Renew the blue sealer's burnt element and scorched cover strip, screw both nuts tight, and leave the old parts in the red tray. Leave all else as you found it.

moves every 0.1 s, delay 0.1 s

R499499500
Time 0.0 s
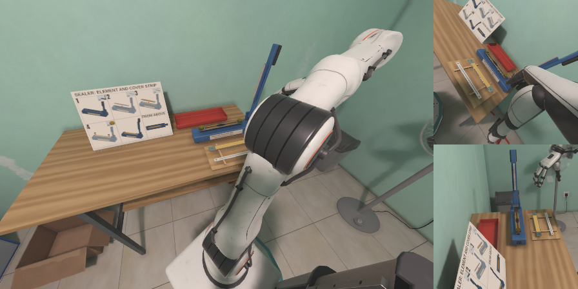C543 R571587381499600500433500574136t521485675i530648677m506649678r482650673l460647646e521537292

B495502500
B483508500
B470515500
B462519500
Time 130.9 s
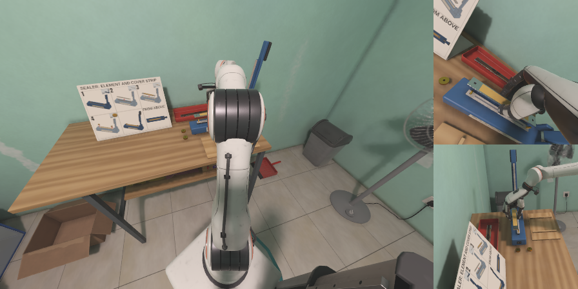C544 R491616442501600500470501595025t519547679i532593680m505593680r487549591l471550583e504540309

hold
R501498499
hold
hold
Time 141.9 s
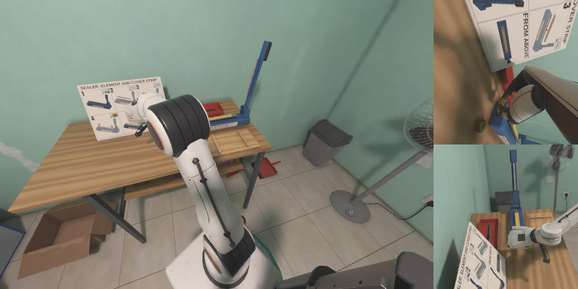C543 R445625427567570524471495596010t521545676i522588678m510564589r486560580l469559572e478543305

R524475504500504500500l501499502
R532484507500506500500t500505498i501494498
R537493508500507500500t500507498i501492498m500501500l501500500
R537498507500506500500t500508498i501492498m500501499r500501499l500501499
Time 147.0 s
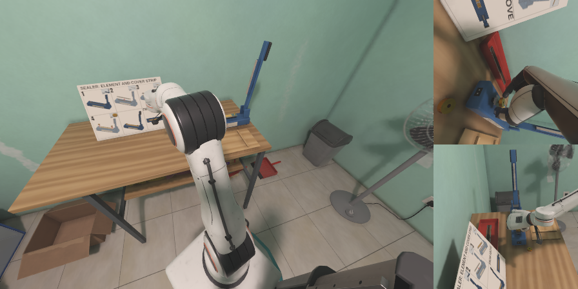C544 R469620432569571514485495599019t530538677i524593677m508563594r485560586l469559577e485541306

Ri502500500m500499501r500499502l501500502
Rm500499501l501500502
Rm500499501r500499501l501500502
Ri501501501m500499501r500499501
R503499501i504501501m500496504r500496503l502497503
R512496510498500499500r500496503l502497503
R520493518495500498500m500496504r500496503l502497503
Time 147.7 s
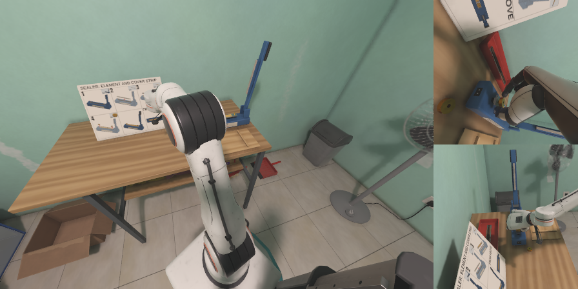C543 R470620433569571514485495599017t530538677i529594678m508558598r486556591l471556582e485542307

R512494512m500497504r501496504l503498504
R498497499t500504500m500497505r501496504l503498504
R490498493t501504499m500497505r500496504l503498504
R489499493t503505499m500497505r500496504l502498504
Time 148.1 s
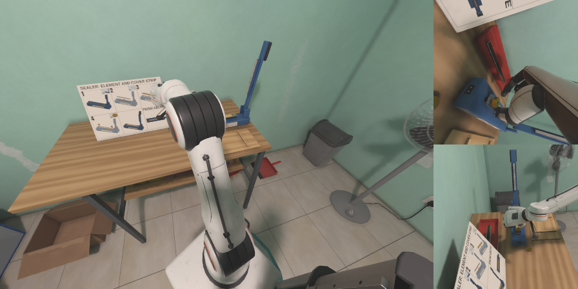C544 R473619436570570510485500599015t528537678i530594678m508554604r487551597l473553587e485542309

R488499496t506506498m500497505r500497504l502498504
R487499498t508508498m500497505r500497504l503498504
R487499501t506512497m500497505r500497504l503499505
R489499504t505516496m500498505r500497504l503499505
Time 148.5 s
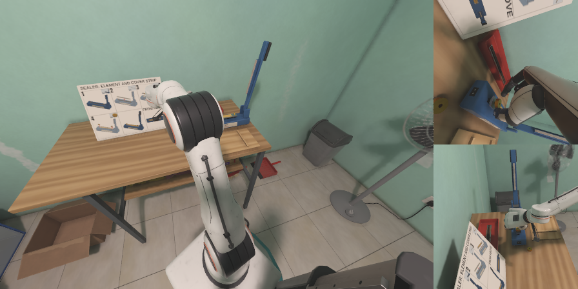C543 R469619435570570511485500599016t532534678i530594678m508550611r487547603l474549592e483543310

R490500507t504520495m500498505r500497505l503499505
R493500505t503522494m500499503r500498504l503499505
R501499486t501520495l503499505
R509499468t499514497r500499500l503499505
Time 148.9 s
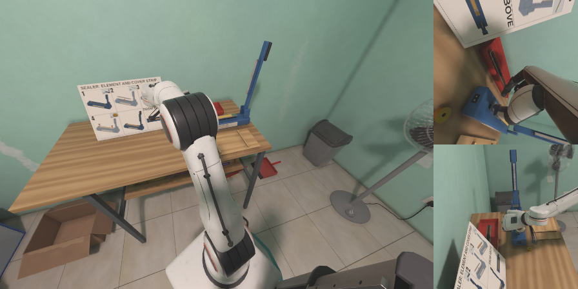C544 R465619435570570510486500599004t538545675i530594678m508547617r487544611l475547598e482543310

R510498475t495497502
R507499495t493486505l502500502
R507501504t495486504i499492498
R509500504499501500500t498490502i499488497
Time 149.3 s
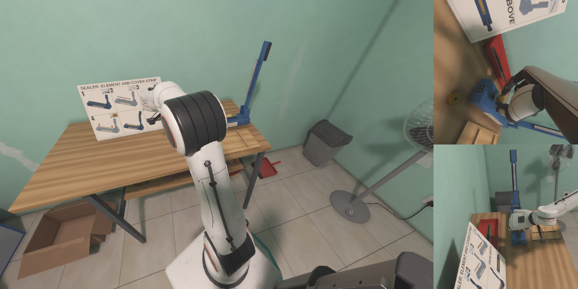C544 R468618429570570512484499599006t532545676i530597679m508547617r488544613l475546601e485541305

R510499503i499486496
R511499502i499484496
R511500499i499484496
R511500497
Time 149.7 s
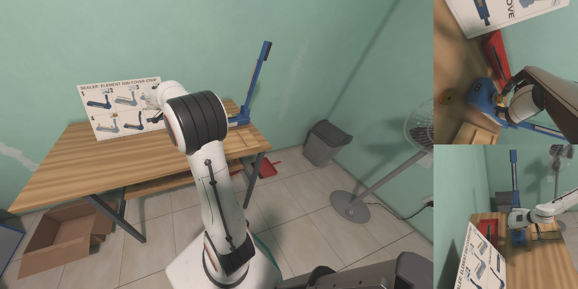C544 R471618430570570511485500599010t531539677i530592677m508547617r488544613l475546601e486540305

R511500495i499488498
R509500496i500492499
R504500512i501500501
R499500526i502511502
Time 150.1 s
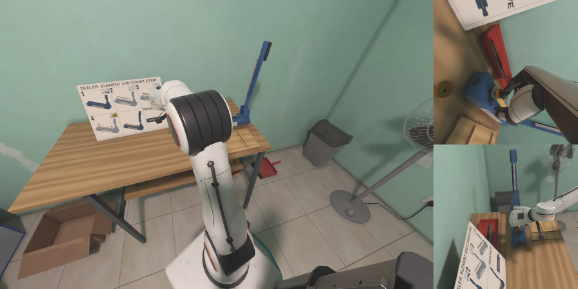C543 R475618430570570511485500599006t531538677i529583676m508547617r488544613l475546601e487540305

R494501519i501513502
R491499502i500506501
R490498494
R490498494t503502499
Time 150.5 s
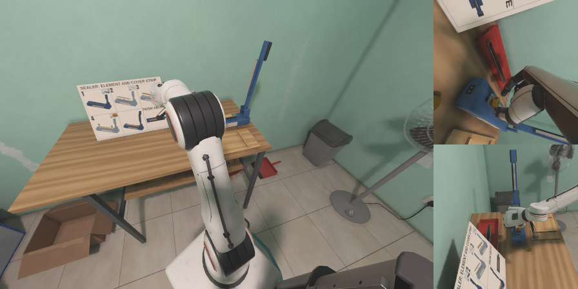C544 R473619436570570510485501599013t529536678i530595679m508547617r488544613l475546601e484542309

R489499496t504505498i500499499
R488499498t505508497
R488498501t506511497
R489498504t506516496
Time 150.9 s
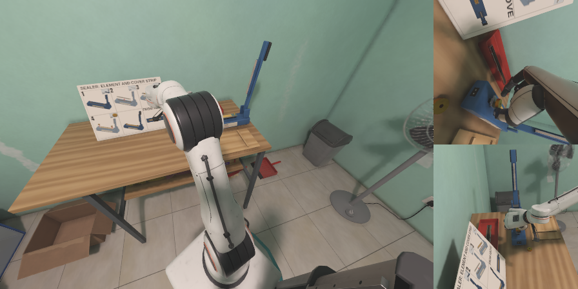C543 R469619435570570510485500599015t531534677i530593678m508547617r488544613l475546601e483543310

R490499506t504520496
R493499504t502522496
R501499486t500520497
R507498470t500520497
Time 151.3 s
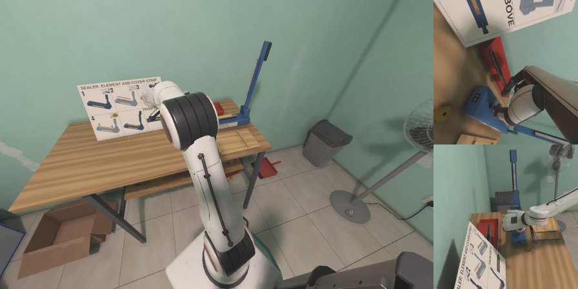C544 R465619435571570510486501599009t534540677i530593678m508547617r488544613l475546601e482543309

R509498477t500510499
R507499494t496490502
R508500504t496484503i499494500
R509500505t497486502i498491499
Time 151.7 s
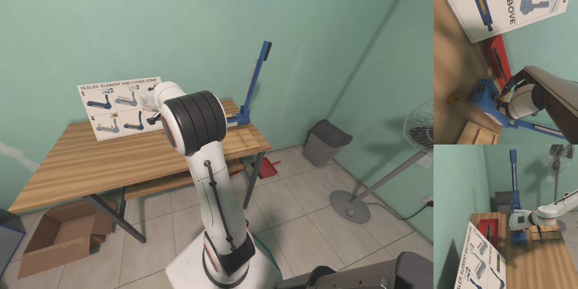C544 R468619429570570511484499599001t533550676i531596678m508547617r488544613l475546601e485541305

R510499503i498489498
R511500501t499497500i498487497
R512500499i499487496
R510499499i500488496
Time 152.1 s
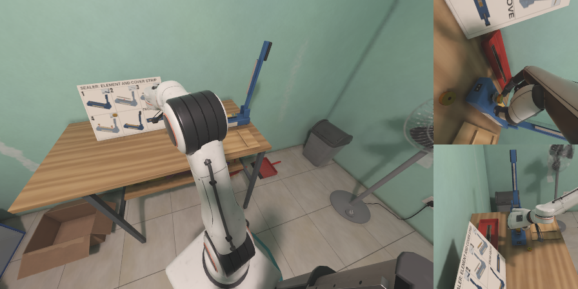C544 R471619430570570511485500599009t531539677i528592678m508547617r488544613l475546601e486540305

R504499503t500499500i502491496
R497500507i503495498
R495500506i503502500
Ri503510503
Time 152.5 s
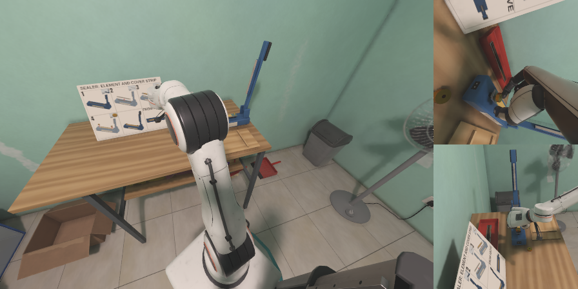C544 R472619433570570510485500599007t531538677i531586675m508547617r488544613l475546601e485541307

R500498499i500511503
Ri498505502
R502499501i498499500
R507499509
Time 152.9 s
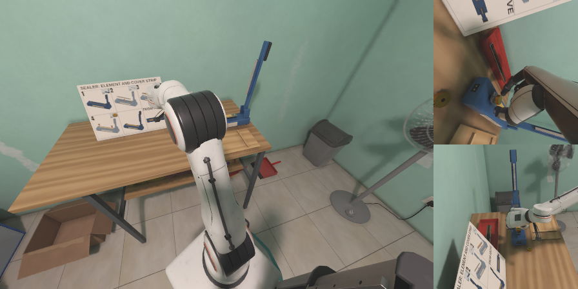C543 R472619433570570511485500599012t531538677i531596679m508547617r488544613l475546601e485541307

R511499515
R504500508i499499500
R495500497
R490498493
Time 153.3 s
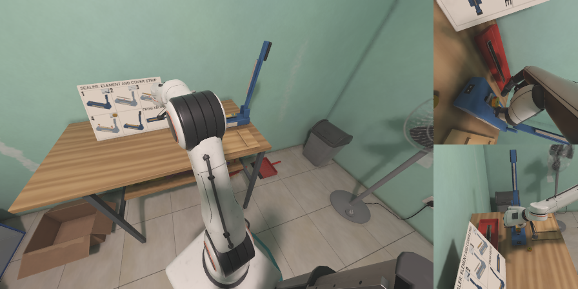C544 R474619437570570510485500599012t530538677i530594678m508547617r488544613l475546601e485542309

R490498494t502502500
R489499496t504504500
R488499498t506507500
R488499500t506511498
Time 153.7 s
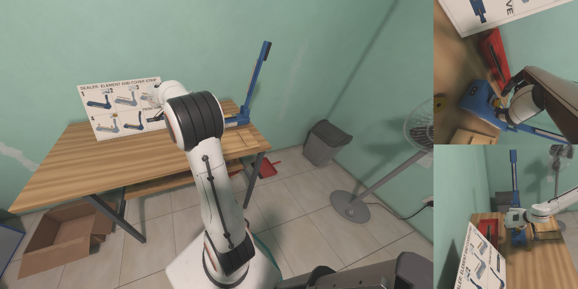C543 R470619435570570511485500599015t529534678i530593678m508547617r488544613l475546601e483543309

R489499503t505516496
R490500506t505520494
R493499505t504523493
R501499486t502521493
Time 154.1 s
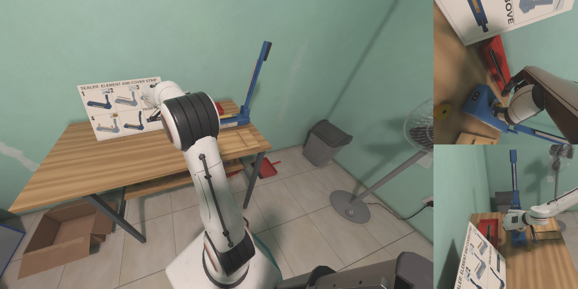C543 R466619436570570510485501599011t535538677i530593678m508547617r488544613l475546601e481544311

R507498469t502520494
R508497477t501509498
R508499494t495488505
R508501504t494484506i500491498
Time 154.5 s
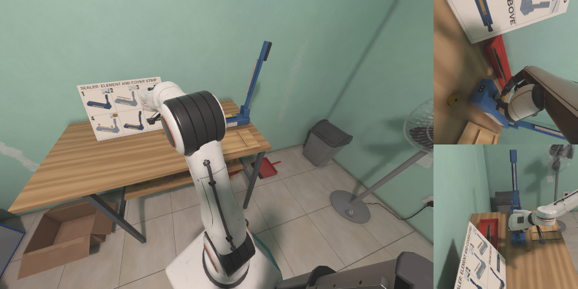C543 R467619428570570512484499599000t537556672i530599679m508547617r488544613l475546601e485541305

R509500504t495486504i499486497
R511500502i499483495
R512500501i498482495
R512500499i498482495
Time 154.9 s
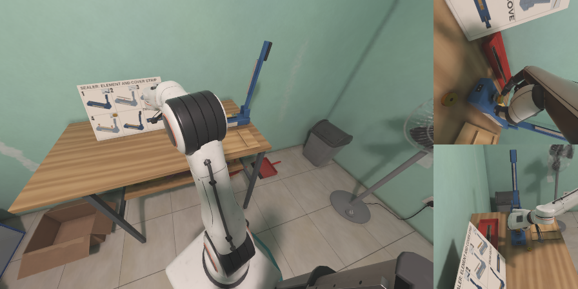C544 R471619430570570511485500599010t531539677i530594678m508547617r488544613l475546601e486541305

R511500497t500499500
R511499494
R509499495i501491498
R504500511i503501501
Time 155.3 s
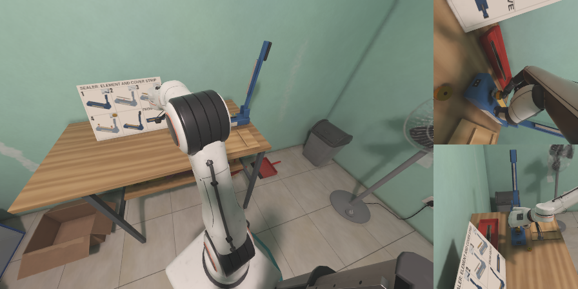C544 R475619430570570511485500599005t531538677i528583675m508547617r488544613l475546601e487540303

R499501527i505514504
R495501519i503517504
R492499502i499508501
R490498493i497499500
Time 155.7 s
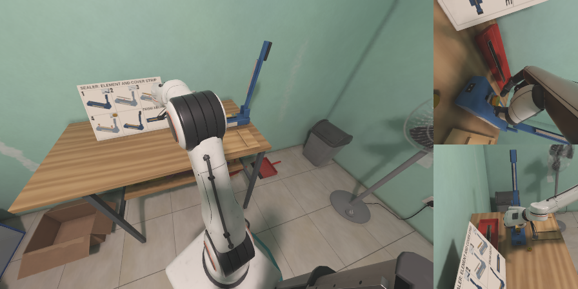C544 R474619437570570510486501599013t530538677i533596679m508547617r488544613l475546601e485543309

R490498494i498497499
R489499496t502503499
R489499498t503505498
R489499501t505508497
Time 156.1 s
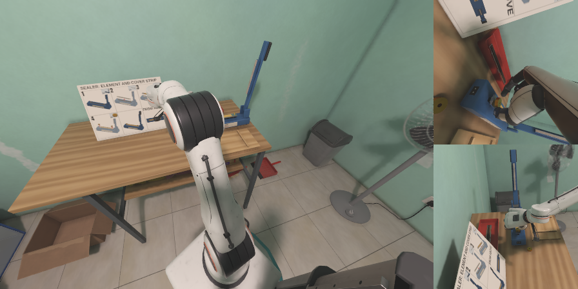C543 R470619435570570511485500599014t529535678i530594678m508547617r488544613l475546601e483543309

R490499504t505511497
R491499506t504515496
R493499504t504518497
R501499485t503519497
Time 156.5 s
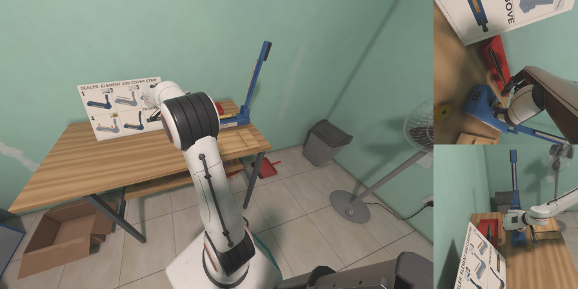C543 R466619436570570510485500599012t535537676i530594678m508547617r488544613l475546601e481544311

R508498469t502518498
R509498476t499507500
R507499494t495490503
R508501504t495486503i499491499
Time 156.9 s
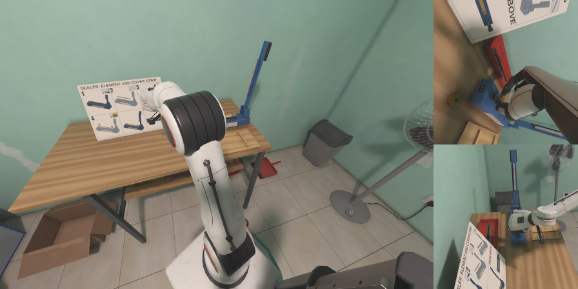C543 R467619428570570512484499599000t535553675i531599679m508547617r488544613l475546601e485540305

R510500505t496488502i498486498
R511500503t498494500i498484497
R512500501i498482496
R512500498i499482495
